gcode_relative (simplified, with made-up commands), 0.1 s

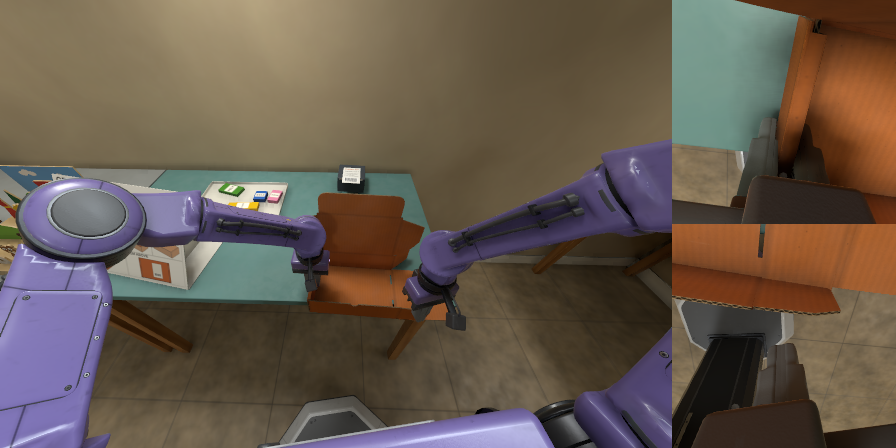R 316 -229 108, -12 3 -99, 14 -99 -4, 0. L 470 16 43, 0 0 -100, -20 -98 0, 14. Base. Camera 129 -9 638, 68 -8 -72, -12 -99 0

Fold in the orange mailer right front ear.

T1 G91 G1 X-0.8 Y-4.6 Z-16.1 A-0.9 B0.4 C-4.7 S0.3
T2 G91 G1 X0.0 Y0.0 Z0.0 A0.0 B0.0 C0.0 S8.2
